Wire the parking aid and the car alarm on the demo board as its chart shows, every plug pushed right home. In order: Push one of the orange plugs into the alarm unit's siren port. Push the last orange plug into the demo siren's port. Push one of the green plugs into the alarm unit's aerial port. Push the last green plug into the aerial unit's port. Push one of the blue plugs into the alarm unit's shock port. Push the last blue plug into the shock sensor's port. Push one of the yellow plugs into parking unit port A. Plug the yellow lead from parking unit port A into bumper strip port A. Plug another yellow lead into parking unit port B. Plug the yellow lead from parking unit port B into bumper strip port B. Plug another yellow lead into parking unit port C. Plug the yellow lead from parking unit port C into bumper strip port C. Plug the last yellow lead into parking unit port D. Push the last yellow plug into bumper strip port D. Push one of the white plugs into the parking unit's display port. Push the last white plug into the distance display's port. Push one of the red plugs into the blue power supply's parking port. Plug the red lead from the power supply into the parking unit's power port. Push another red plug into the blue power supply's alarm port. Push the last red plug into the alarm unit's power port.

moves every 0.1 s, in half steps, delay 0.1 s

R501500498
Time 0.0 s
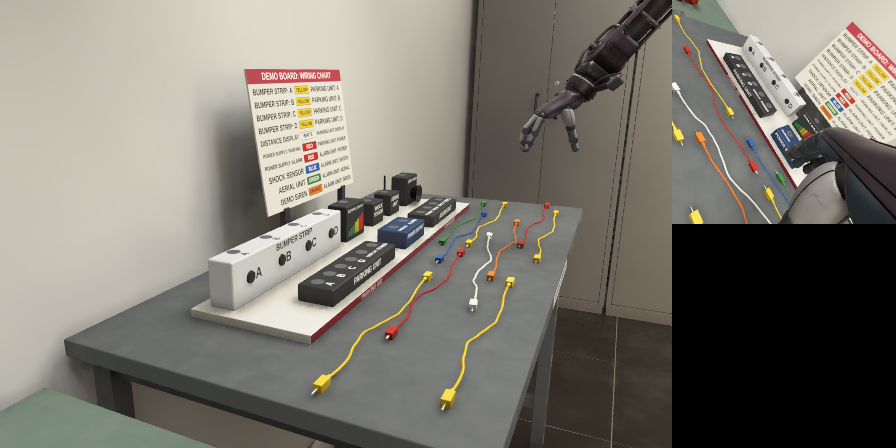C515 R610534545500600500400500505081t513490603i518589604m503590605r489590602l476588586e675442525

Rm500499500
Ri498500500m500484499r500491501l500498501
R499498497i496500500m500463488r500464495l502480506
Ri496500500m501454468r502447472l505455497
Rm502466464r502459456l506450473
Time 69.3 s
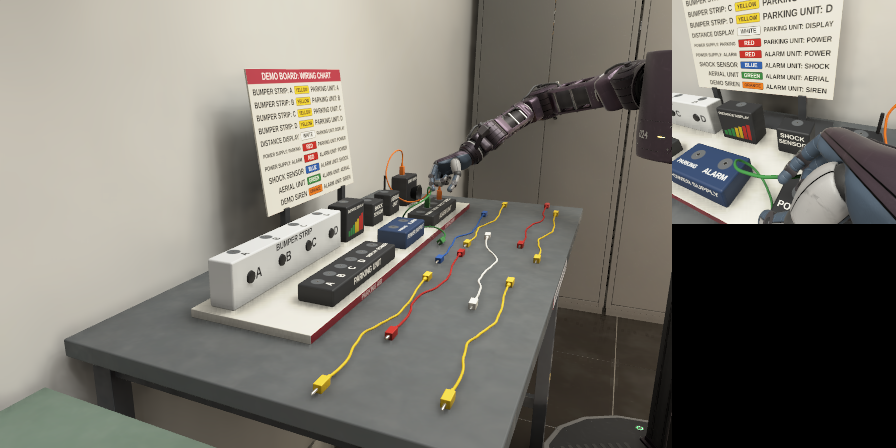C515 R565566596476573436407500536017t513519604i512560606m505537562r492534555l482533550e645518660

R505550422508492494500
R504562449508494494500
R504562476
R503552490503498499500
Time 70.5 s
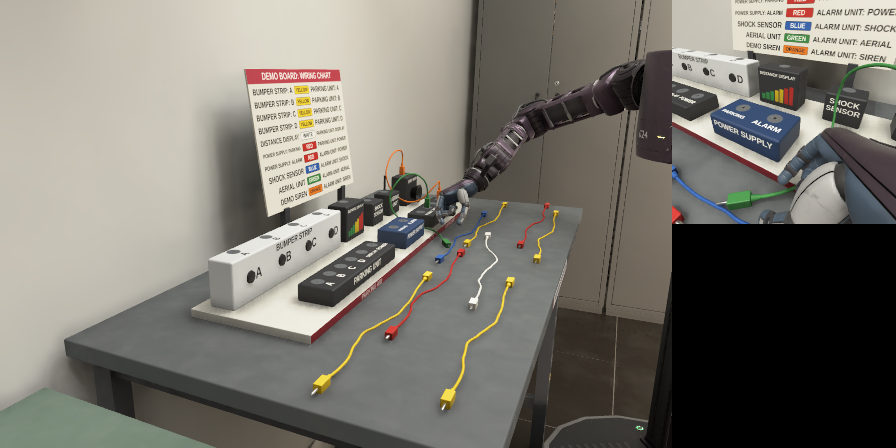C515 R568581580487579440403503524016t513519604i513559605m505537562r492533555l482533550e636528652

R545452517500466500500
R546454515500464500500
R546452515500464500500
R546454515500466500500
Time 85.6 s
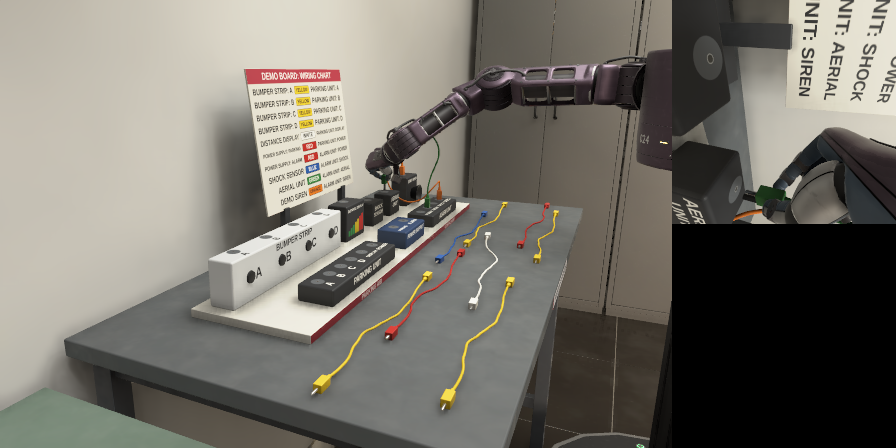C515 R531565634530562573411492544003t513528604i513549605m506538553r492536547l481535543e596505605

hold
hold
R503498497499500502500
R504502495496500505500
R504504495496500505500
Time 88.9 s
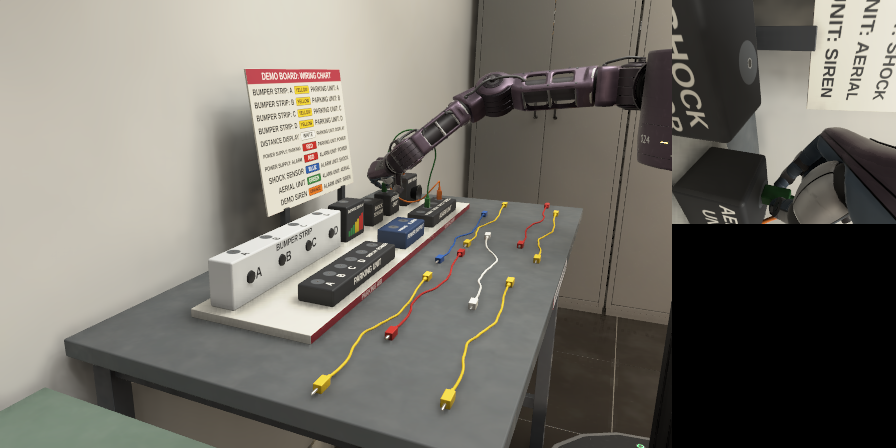C515 R531571633528564572411489544000t509532603i513550606m506538553r492536547l481535543e597509606

R502504501t504515495i503482493
R500496500500500500500t500499500i500499500
R497496501t500498500i500502500
R497498501t500497500i500504500
R498498499t501491500i500509499m500500502r500500501l500500501
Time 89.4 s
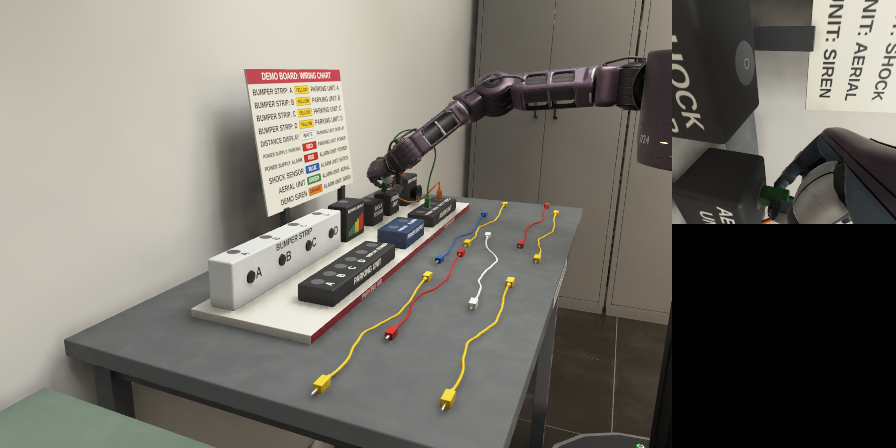C515 R531571633527564572411489544003t509529604i513551606m506538553r492536547l481535543e597509606

R499494497t503491500m500500503r500499504l500499503
R496480486t504492501i500504500m500500504r500499503
R493464470t503497500m500500505r500499505l501499504
R495444456499498502500t501500500m500500505r500499504e494460494
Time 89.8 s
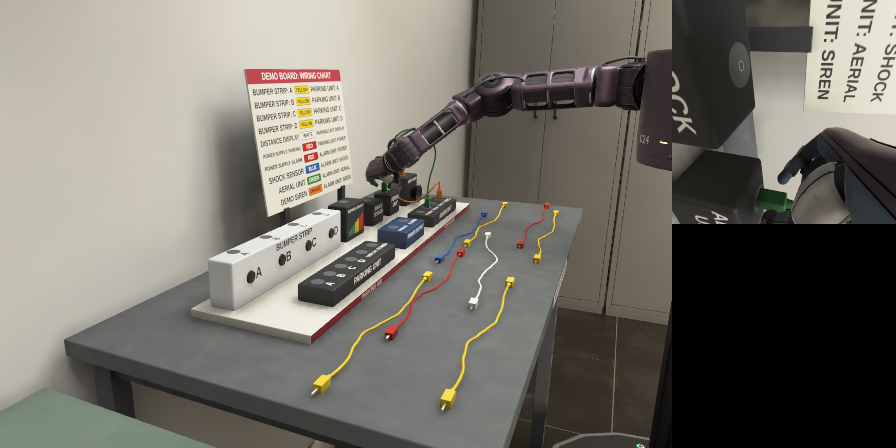C515 R530570633528564572411489544016t511520604i513560605m506538556r492535550l481534546e596509605

R502432450497498501500t500501500m500499504r500499504e500450500
R512446456492492499500m500499503r500500502l500500501e510450516
R522468465486488498500r500500501l500500501
R526480471482484496500
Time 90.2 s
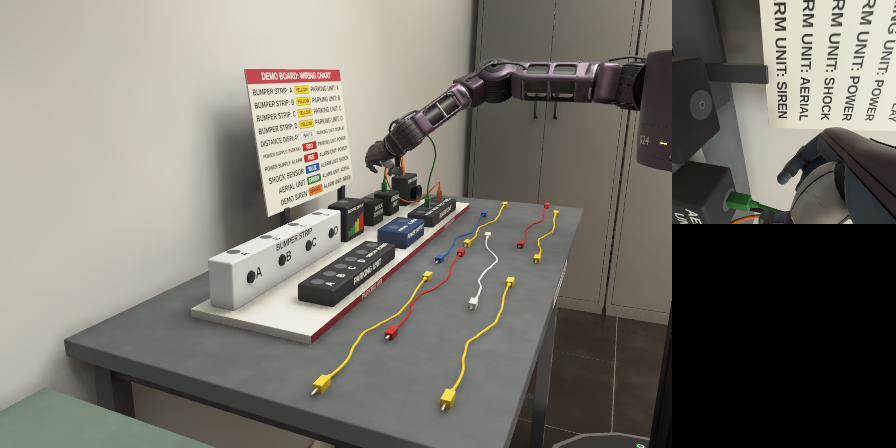C515 R529560625526565571410489543016t513519604i513559606m506537561r492534555l482534548e596500605

R528484471482484496500l500500501
R536480459482482498500
R546478448481478500500
R552478443479474499500l500499501
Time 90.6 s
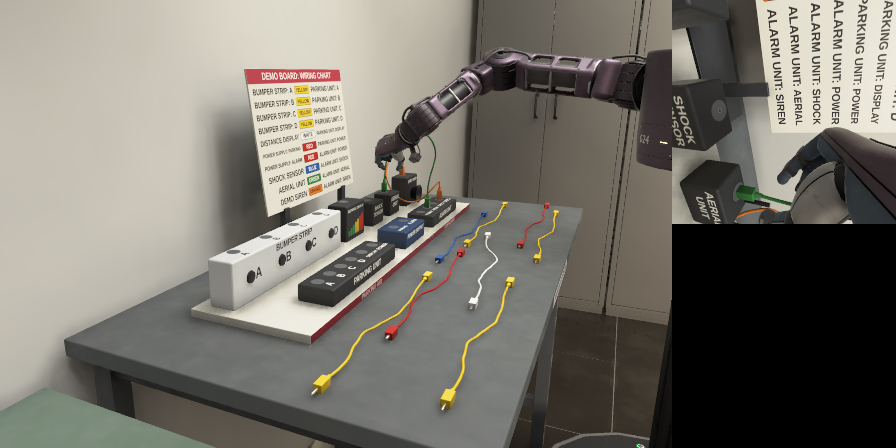C515 R535555617518574565405496531016t513520604i513559606m506536562r492534555l482533549e602493614

R556480445477474499500
R557482447475474498500e548486547
R561484448475472498500e550490546
R566488454473472498500e557498550
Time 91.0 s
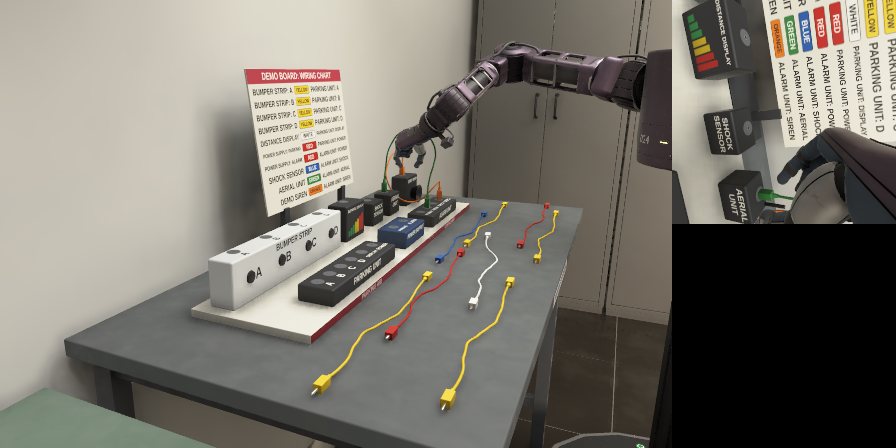C515 R546551605507584555401499513016t513520604i513559606m506536562r492534555l482533550e611490623

R570492460473472498500e563508552
R573498469473472498500e569516552
R575502476475474498500
R581510484478476497500
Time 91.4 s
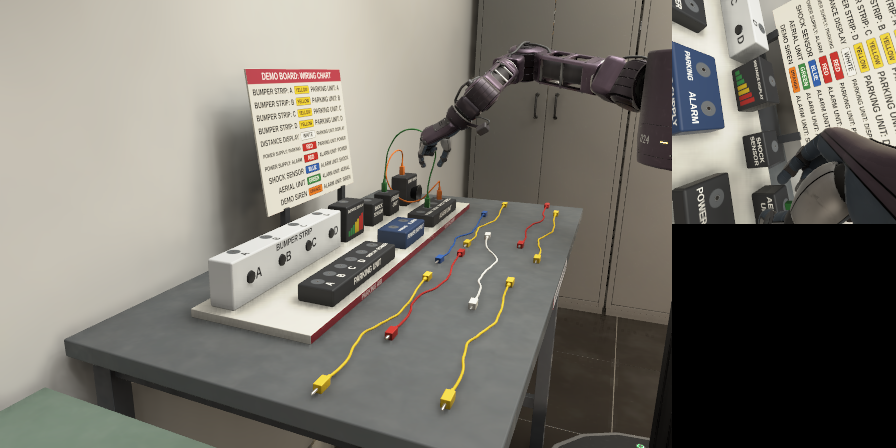C515 R559550597497592539400501492016t513520604i513559606m506536562r492534555l482533550e624490634

R582514489480480496500
R571514494484486491500
R559512498487492483500
R551512500490496478500
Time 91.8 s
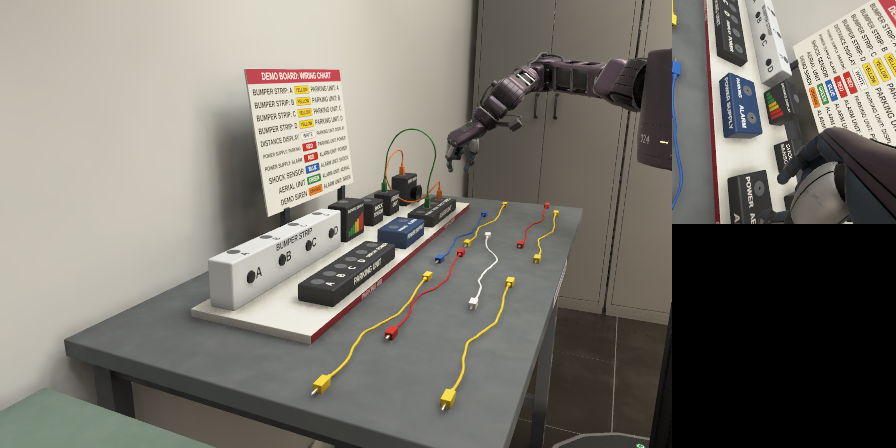C515 R575552594496597525403501478016t513520604i513559606m506536562r492534555l482533550e639498642

R551514500491498476500
R556516502487496475500
R559514500486494472500
R540508500489496482500
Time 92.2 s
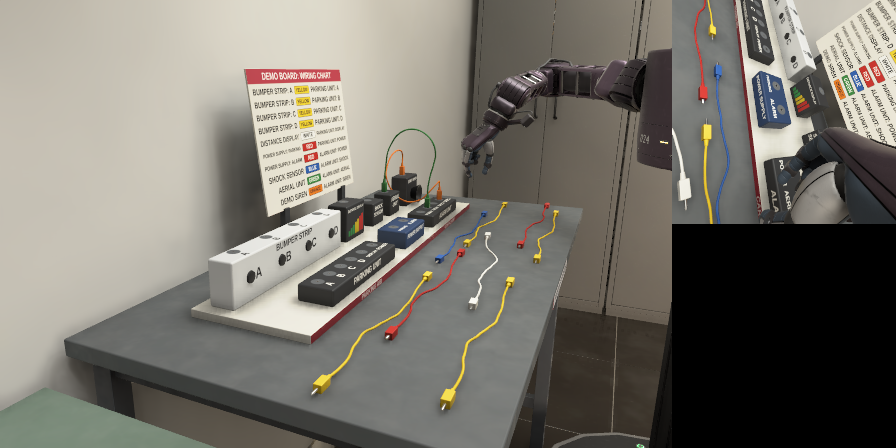C515 R587555594510598518405515474016t513520604i513559606m506536562r492534555l482533550e647501645

R515502499496498492500
hold
hold
hold
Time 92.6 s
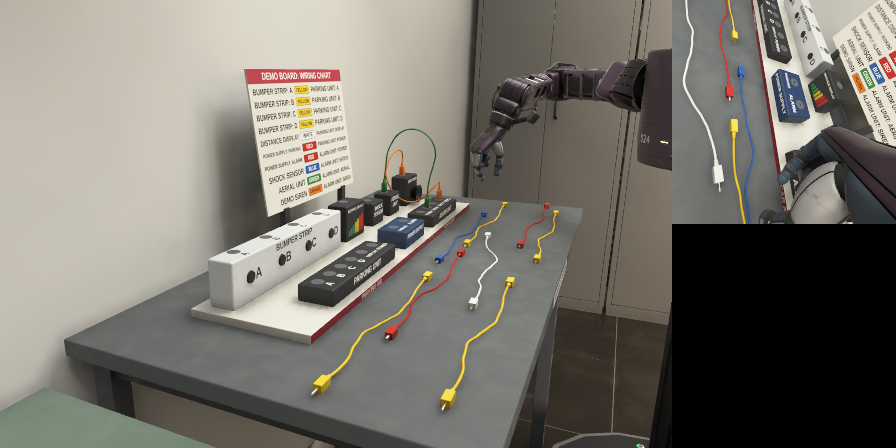C515 R592556594518597513407521471016t513520604i513559606m506536562r492534555l482533550e651503646

hold
hold
R499502497
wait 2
R501500498
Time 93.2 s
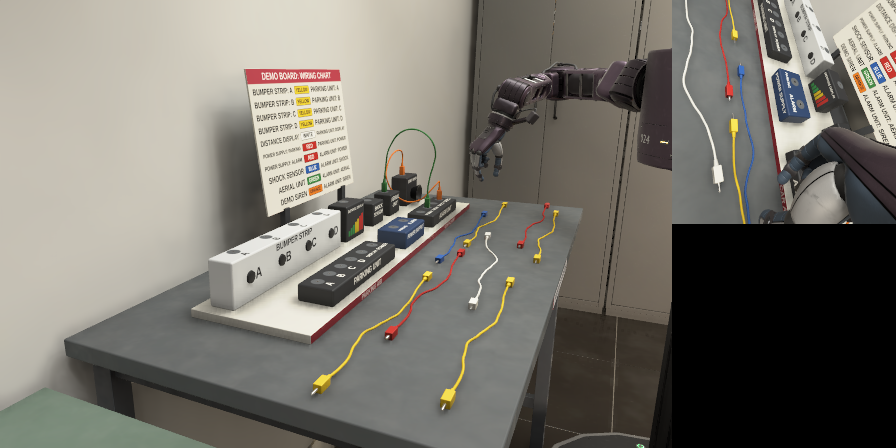C515 R592557594518597514407522471016t513520604i513559606m506536562r492534555l482533550e650503646

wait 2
B502503500
B508513500
B515526500
B522537500
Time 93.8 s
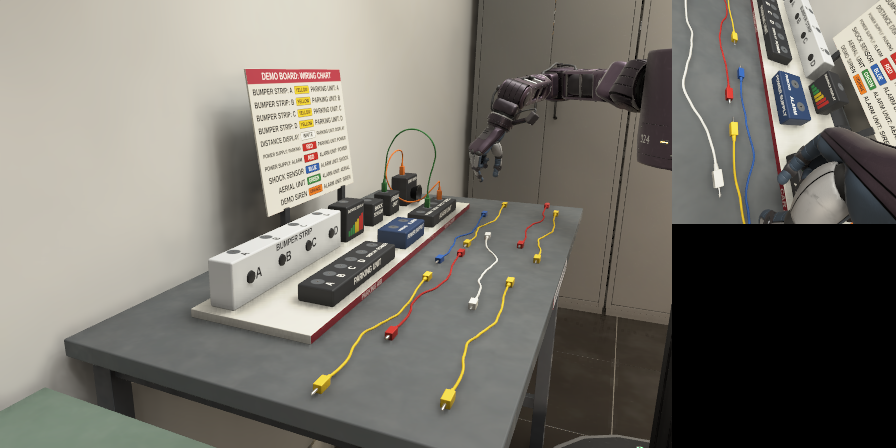C515 R592557593518597513407521471016t513520604i513559606m506536562r492534555l482533550e649503643

B526545500
B528548500
B526544500
B522537500
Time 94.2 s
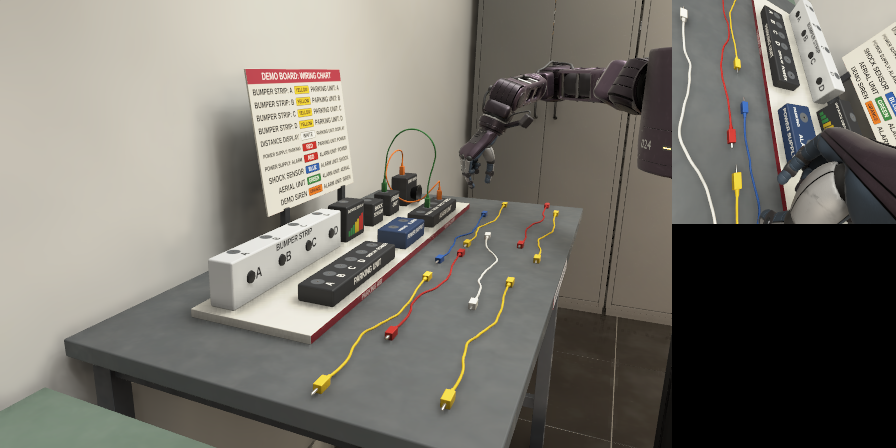C515 R580557569518597514407522471016t513520604i513559606m506536562r492534555l482533550e639503624

R503500505 B515527500
B507514500
hold
hold
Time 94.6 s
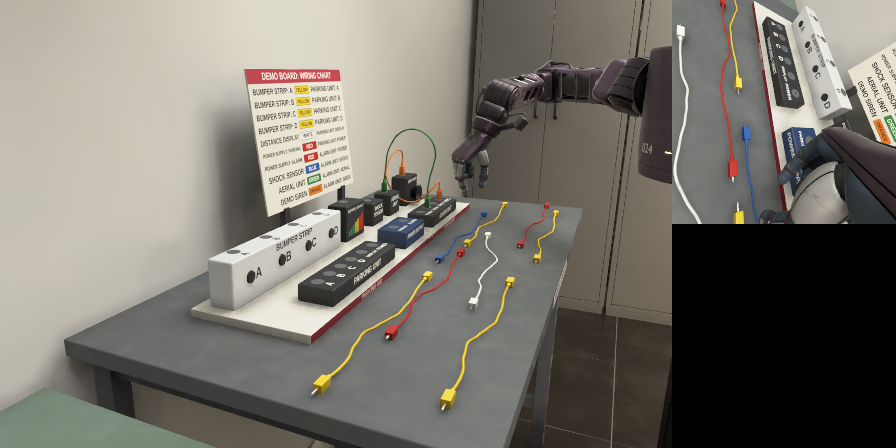C515 R575557559519597514407522471016t513520604i513559606m506536562r492534555l482533550e634503611

hold
hold
hold
hold
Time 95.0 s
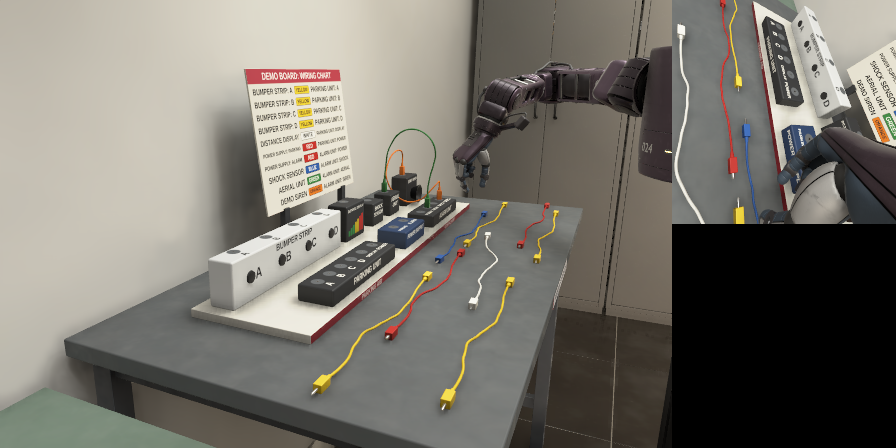C515 R576557560518597514407522471016t513520604i513559606m506536562r492534555l482533550e634503612

hold
R511504531504506501500
R523510564508512502500
R534514589510516508500
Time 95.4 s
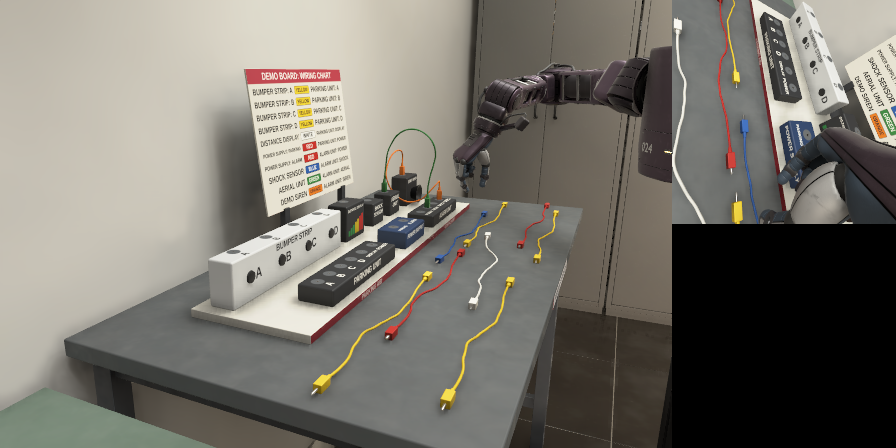C515 R577557565518597515406522474016t513520604i513559606m506536562r492534555l482533550e636504612

R539516601513516513500e614538497
R539516605521520513500e607518493
R537516600526522511500e587500491
R528514581526520511500
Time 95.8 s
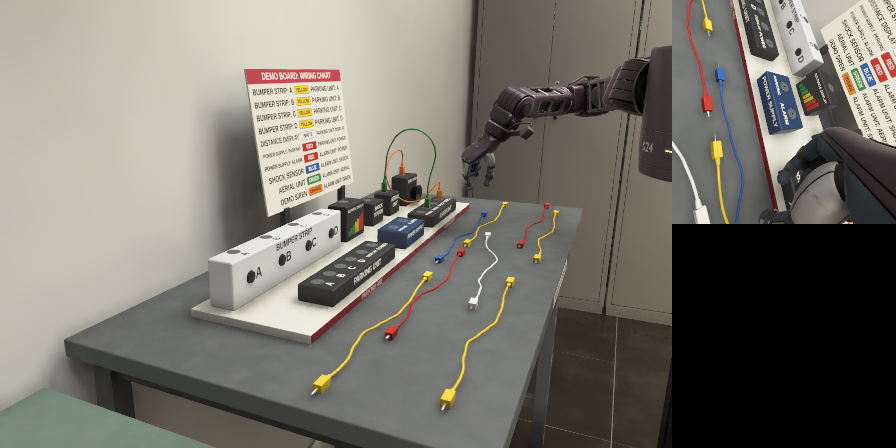C515 R585561586513596523402516489016t513520604i513559606m506536562r492534555l482533550e658512612

R521510564525516508500
R517508552521514507500
R517508550521512507500
R517510550519512506500
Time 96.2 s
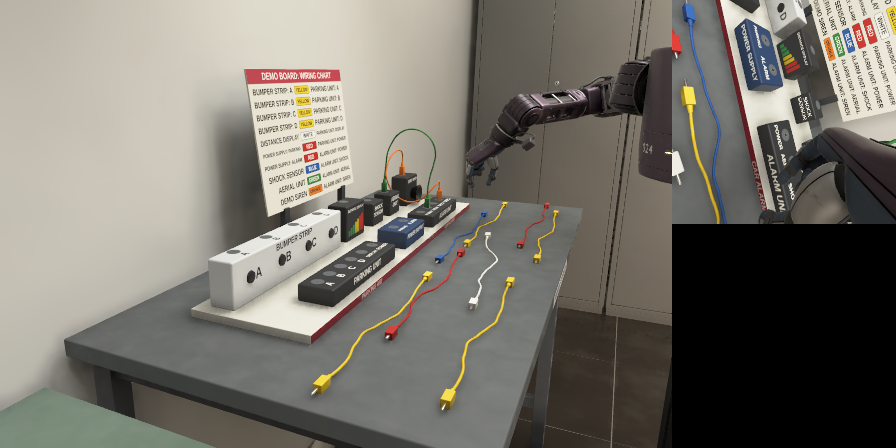C515 R589563600511592537401510502016t513520604i513559606m506536562r492534555l482533550e668512610

R517510550517512506500e525508489
R515508549517512506500e525512489
R518510554518514504500
R524514573518516502500
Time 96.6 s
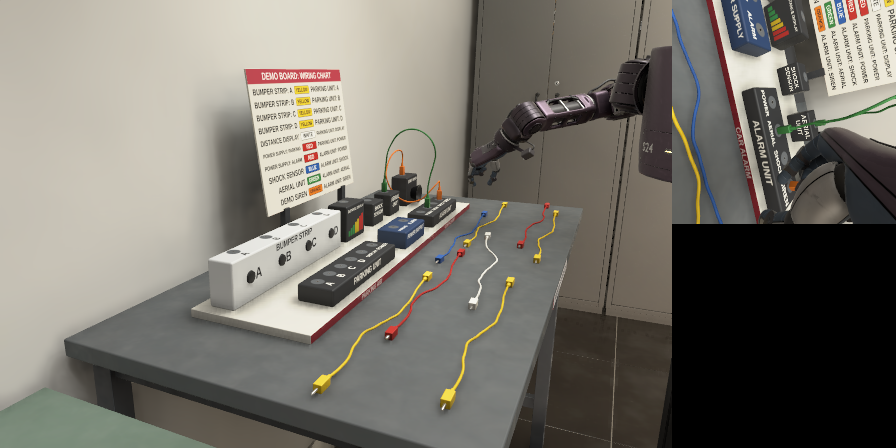C515 R593565612511588547401506512016t513520604i513559606m506536562r492534555l482533550e674513608

R531518592517520499500
R534524602518522497500e520508492
R531534598518522497500e506514496
R521550576515518499500e491516501
